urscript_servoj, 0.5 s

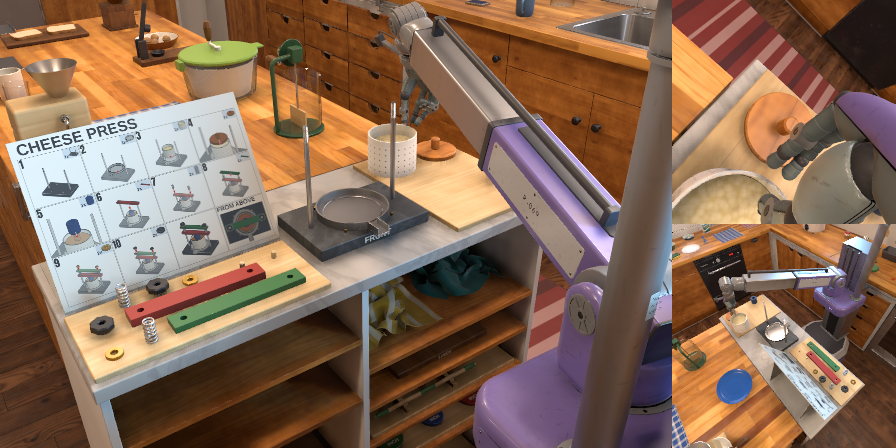R joints 11 105 303 -15 -100 70, 812 -167 121, -4 37 -93, 10 -92 -38, 20, tips 15 30 122, 24 65 123, 7 65 123, -9 31 78, -19 32 70. Torso joints 562. Camera -383 698 698, 76 -42 -50, -50 -87 -3
servoj([0.1878, 1.8324, 0.303, -0.2536, -1.7508, 1.2173])
rq_move(200)
set_thumb([0.015, 0.030, 0.122])
set_index([0.024, 0.065, 0.123])
set_middle([0.007, 0.065, 0.123])
set_ring([-0.009, 0.031, 0.078])
set_little([-0.019, 0.032, 0.070])
set_torso([0.562])

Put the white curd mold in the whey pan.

servoj([0.1877, 1.7895, 0.294, -0.2517, -1.7096, 1.2281])
rq_move(202)
set_index([0.023, 0.065, 0.123])
set_middle([0.007, 0.064, 0.123])
set_ring([-0.009, 0.031, 0.077])
set_little([-0.018, 0.033, 0.071])
